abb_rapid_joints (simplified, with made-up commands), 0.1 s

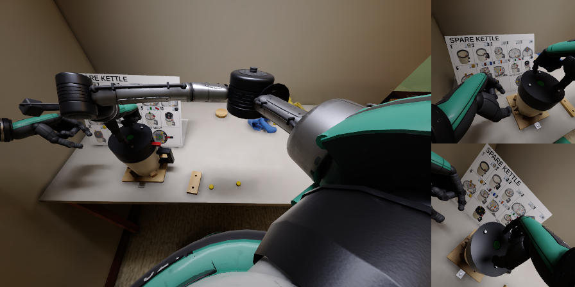R joints 79 16 -80 95 40 -101 93, 513 12 209, 0 0 -100, 93 -38 0, 38, tips 15 10 124, 15 83 125, 7 43 74, -10 41 66, -21 39 60. L joints 75 43 -77 65 127 -59 -18, 573 141 191, -36 -53 -77, -82 57 -1, 20, tips 15 -23 125, 15 -71 125, 6 -43 74, -10 -40 66, -21 -39 60. Torso joints 315. Base. Head -32 48. Camera 92 -42 565, 52 -35 -78, -53 -85 3
T_ROB_R: MoveAbsJ [79.3,16.0,-80.1,94.8,39.8,-101.0,92.8], v10, fine, tool0;
T_ROB_R: g_MoveTo 38.5;
T_ROB_R: Set_thumb [15.0,9.8,124.1];
T_ROB_R: Set_index [14.7,83.4,125.0];
T_ROB_R: Set_middle [6.6,43.3,73.8];
T_ROB_R: Set_ring [-9.5,40.5,65.5];
T_ROB_R: Set_little [-21.4,39.1,59.5];
T_ROB_L: MoveAbsJ [74.7,43.2,-76.8,64.6,126.9,-59.1,-17.5], v10, fine, tool0;
T_ROB_L: g_MoveTo 19.9;
T_ROB_L: Set_thumb [14.6,-22.5,124.7];
T_ROB_L: Set_index [15.1,-71.4,125.4];
T_ROB_L: Set_middle [6.2,-43.5,74.0];
T_ROB_L: Set_ring [-9.8,-40.3,66.1];
T_ROB_L: Set_little [-21.0,-39.2,59.9];
Set_torso [314.5];
Set_base [0.0,0.0,0.0];
Set_head [-32.0,48.0];

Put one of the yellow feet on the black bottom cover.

T_ROB_R: MoveAbsJ [79.6,17.7,-79.5,97.4,40.5,-100.9,91.4], v150, fine, tool0;
T_ROB_R: g_MoveTo 29.8;
T_ROB_R: Set_thumb [14.9,15.0,124.1];
T_ROB_R: Set_index [14.7,77.4,125.0];
T_ROB_R: Set_middle [6.6,42.8,73.6];
T_ROB_R: Set_ring [-9.6,40.7,65.1];
T_ROB_R: Set_little [-21.2,39.2,59.6];
T_ROB_L: g_MoveTo 19.8;
T_ROB_L: Set_index [14.9,-71.1,125.3];
T_ROB_L: Set_middle [6.1,-43.6,73.8];
T_ROB_L: Set_ring [-9.8,-40.2,65.5];
T_ROB_L: Set_little [-21.6,-39.2,60.3];
Set_base [0.1,0.1,0.0];
